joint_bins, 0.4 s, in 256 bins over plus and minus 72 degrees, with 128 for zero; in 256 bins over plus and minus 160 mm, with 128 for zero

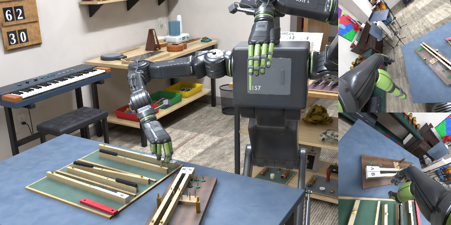R joints 64 80 -72 107 102 -51 -36, 435 -328 914, 3 -2 -100, 58 81 0, 25, tips 15 27 124, 23 67 126, 6 66 125, -10 41 66, -21 39 60. L joints 129 17 -83 95 93 -97 78, 426 -4 1251, 0 0 -100, -100 0 0, 96, tips 15 12 123, 21 -106 124, 4 -106 125, -13 -107 122, -28 -104 102. Torso joints 415. Base. Camera 1752 185 1556, -89 -32 -32, -32 94 -5

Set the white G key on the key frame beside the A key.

117 164 120 152 104 157 177 68 128 128 128 128 128 128 128 128 128 128 128 128 128 128 128 128 128 128 128 128 128 128 255 128 128 128 128 128 128 128 128 128 128 128 128 128 128 128 128 128 128 128
